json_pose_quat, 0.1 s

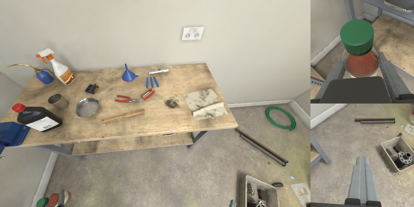R 174 -418 83, 49 -60 -64, -78 -63 0, 0. L 185 471 193, 52 58 -63, 74 -67 0, 56. Base. Camera 271 2 889, 55 1 -83, 2 -100 0
{"right": {"position": [0.174, -0.418, 0.083], "rotation": [0.183, 0.815, -0.392, 0.385], "gripper": 0.000}, "left": {"position": [0.185, 0.471, 0.193], "rotation": [0.174, -0.824, -0.368, -0.393], "gripper": 0.056}, "base": [0.000, 0.000, 0.000]}

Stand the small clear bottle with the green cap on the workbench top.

{"right": {"rotation": [0.183, 0.815, -0.392, 0.384]}, "left": {"position": [0.184, 0.471, 0.193], "gripper": 0.052}, "base": [0.013, -0.025, -0.036]}
